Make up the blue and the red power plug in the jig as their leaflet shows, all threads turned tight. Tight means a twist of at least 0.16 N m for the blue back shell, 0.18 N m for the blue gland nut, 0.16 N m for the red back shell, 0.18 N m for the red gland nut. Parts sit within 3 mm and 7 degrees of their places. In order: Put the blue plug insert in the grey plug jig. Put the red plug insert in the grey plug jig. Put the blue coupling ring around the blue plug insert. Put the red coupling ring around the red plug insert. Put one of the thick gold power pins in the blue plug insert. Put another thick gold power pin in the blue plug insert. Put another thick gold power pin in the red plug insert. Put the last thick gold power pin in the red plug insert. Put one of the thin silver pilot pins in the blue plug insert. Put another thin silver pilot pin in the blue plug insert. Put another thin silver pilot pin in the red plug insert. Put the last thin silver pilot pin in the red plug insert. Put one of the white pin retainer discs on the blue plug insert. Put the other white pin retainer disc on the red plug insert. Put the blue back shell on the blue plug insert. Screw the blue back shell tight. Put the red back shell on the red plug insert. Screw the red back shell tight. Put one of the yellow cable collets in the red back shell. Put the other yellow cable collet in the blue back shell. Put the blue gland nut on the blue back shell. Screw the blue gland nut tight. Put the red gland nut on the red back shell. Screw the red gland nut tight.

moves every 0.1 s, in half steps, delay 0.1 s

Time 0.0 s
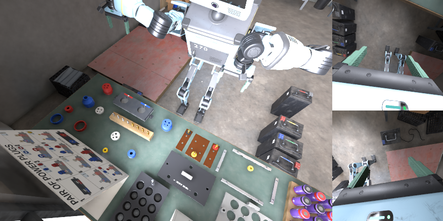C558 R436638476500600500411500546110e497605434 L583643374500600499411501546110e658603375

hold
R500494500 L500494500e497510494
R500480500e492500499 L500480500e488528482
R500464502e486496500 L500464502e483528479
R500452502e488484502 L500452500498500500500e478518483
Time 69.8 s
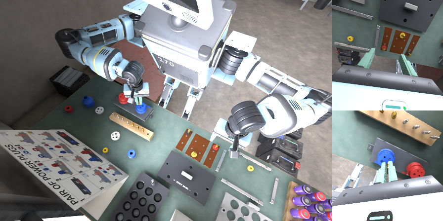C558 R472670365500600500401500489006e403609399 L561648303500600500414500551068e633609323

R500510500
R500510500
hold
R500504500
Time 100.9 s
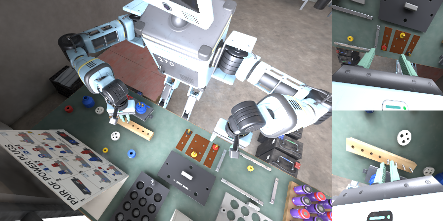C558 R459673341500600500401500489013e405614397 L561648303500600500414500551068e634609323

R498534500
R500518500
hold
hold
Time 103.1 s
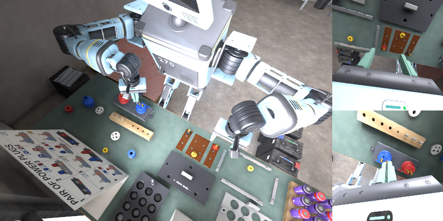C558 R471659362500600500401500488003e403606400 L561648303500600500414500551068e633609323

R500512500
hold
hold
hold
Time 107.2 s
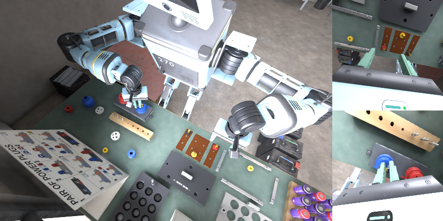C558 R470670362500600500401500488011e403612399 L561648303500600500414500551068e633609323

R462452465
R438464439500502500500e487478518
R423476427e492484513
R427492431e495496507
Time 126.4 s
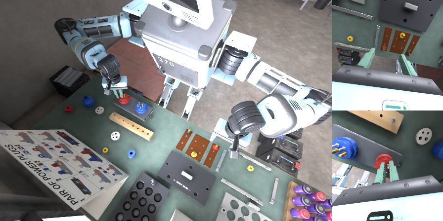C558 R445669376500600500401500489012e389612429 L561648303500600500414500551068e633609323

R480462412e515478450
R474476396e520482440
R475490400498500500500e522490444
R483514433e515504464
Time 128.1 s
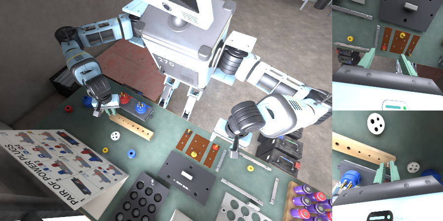C558 R439676351500600499401500489014e394616415 L561648303500600500414500551068e633609323

R500506500
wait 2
R500500500502500500486
hold
R500500500500500500500
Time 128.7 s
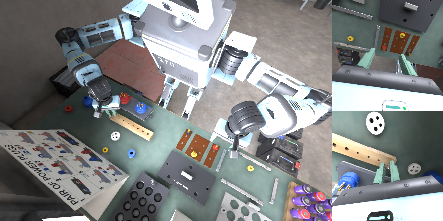C558 R439677351500600500401500489006e394617414 L561648303500600500414500551068e633609323

hold
hold
hold
R500478500
R500456500
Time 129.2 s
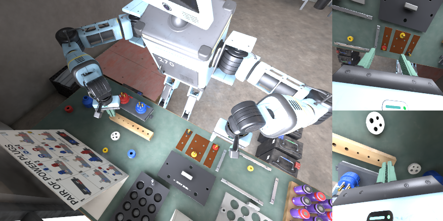C558 R439676351500600500401500489003e394616415 L561648303500600500414500551068e633609323

R502442502
R504436513e497464508
R517432541e493462519
R529434571e487462537
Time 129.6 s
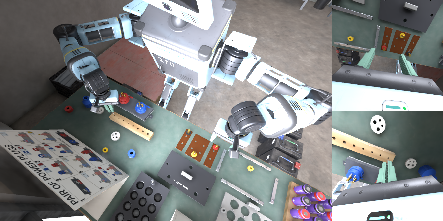C558 R441662355500600499401500489003e393609417 L561648302500600500414500551068e633609323

R536452592
R537476596502502500500
R529508571
R515528536
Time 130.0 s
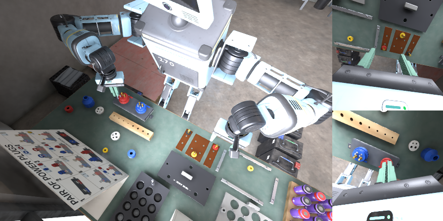C558 R447656372499600499401499490003e390606425 L561648303500600500414500551068e634609323

R506532515
R501524504
R500512500
R500504500
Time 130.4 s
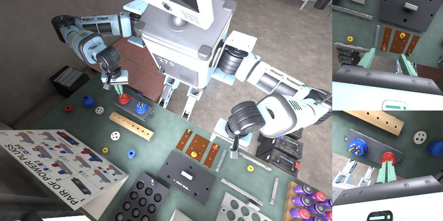C558 R448661375500600500401500490003e390609426 L561648303500600500414500551068e634609323

hold
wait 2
R500502500
R498506500
R498506500
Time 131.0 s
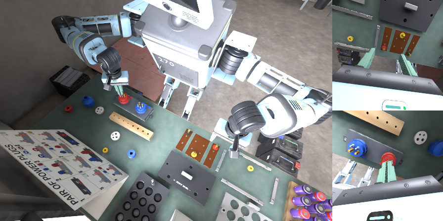C558 R448662375500600500401500490003e390609426 L561648303500600500414500551068e634609323

R500504500
hold
R500502500
R500504500
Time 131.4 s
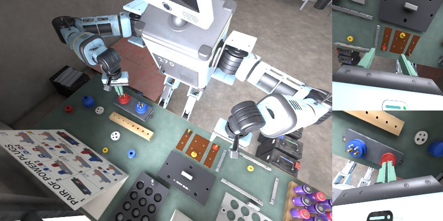C558 R448663375500600500401500490003e390609426 L561648303500600500414500551068e634609323

R500504500
R500504500
R500504500
R500506500
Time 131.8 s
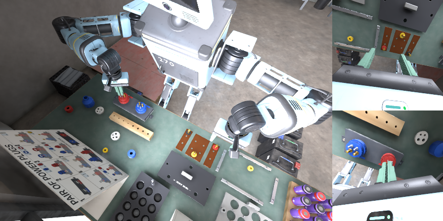C558 R448664375500600500401500490003e390610426 L561648303500600500414500551068e634609323

R500508500
R500510500
R500510500
R500510500
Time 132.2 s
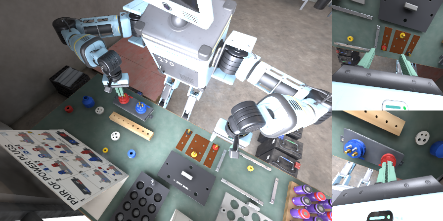C558 R448666375500600500401500490003e390611426 L561648303500600500414500551068e634609323

R500510502
R500510502
R500512500
R500512500
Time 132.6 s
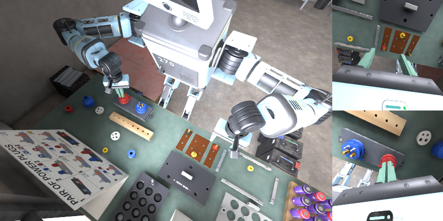C558 R448668375500600500401500490003e390612426 L561648303500600500414500551068e634609323

R500510500
R500508500
R500510500
R500510500
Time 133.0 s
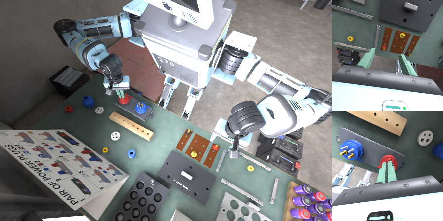C558 R448670375500600500401500490003e390614426 L561648303500600500414500551068e634609323

R500510500
R500510500
hold
R500504500
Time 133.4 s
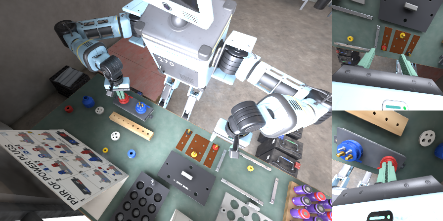C558 R448672375500600500401500490003e390615426 L561648303500600500414500551068e634609323

hold
hold
hold
R500500500500500500510
R500500500500500500508
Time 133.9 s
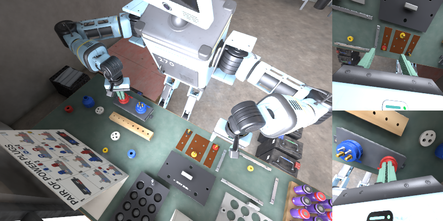C558 R448672375500600500401500490004e390615426 L561648303500600500414500551068e634609323

hold
hold
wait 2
R501476496e498480500
R498456486500504500511
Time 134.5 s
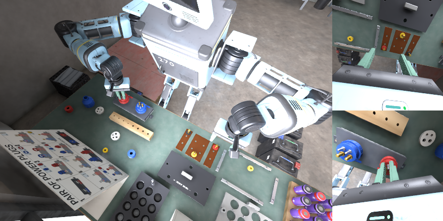C558 R448670375500600500401500490011e390613426 L561648303500600500414500551068e633609323

R495460449500516500500
R492480410500528500514
R491496390500538500500
R489508386500546500512e534500428
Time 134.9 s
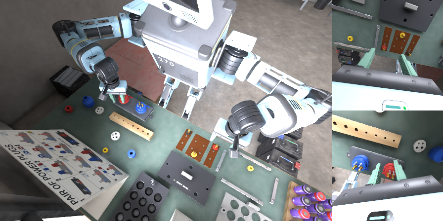C558 R447665359500600500400500509034e394611415 L561648303500600500414500551068e633609323

R489516386500550500500e538502428
R491522388498548500510e542508431
R492534394498542500500e546518432
R491544406498536500500e544522441
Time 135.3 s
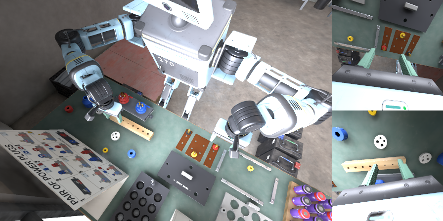C558 R445669334501600500409500542056e403612400 L561648303500600500414500551068e633609323

R494550443500522502500
R497548475498510502500
R499540496
R498524500498500500503
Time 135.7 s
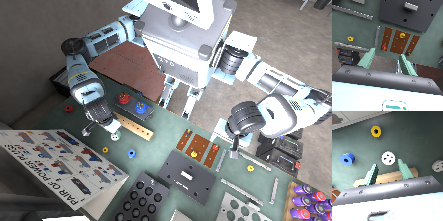C558 R444679327500600500415500552056e407618394 L561648303500600500414500551068e633609323

R500510500
hold
hold
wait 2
R498518502
